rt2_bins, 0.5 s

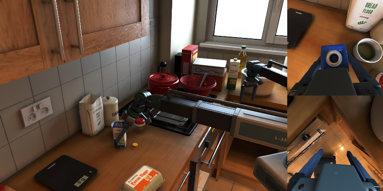R 794 -169 25, 0 0 -100, 0 -100 0, 80. L 559 744 58, 16 48 -86, 95 -32 -1, 80. Camera -406 865 718, 88 -23 -42, -25 -97 -1

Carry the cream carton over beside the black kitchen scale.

0 128 128 128 128 128 128 0 129 132 128 127 128 130 13
